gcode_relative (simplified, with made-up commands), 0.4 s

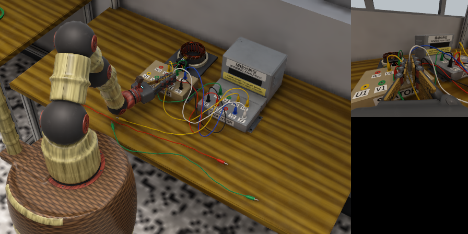R 741 123 98, 95 -32 -2, -32 -95 1, 10. Base. Camera -552 -735 1511, 57 37 -73, 55 -84 1

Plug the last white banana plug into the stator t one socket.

G91 G1 X1.1 Y0.0 Z-1.2 A0.0 B0.0 C0.0 S0.0
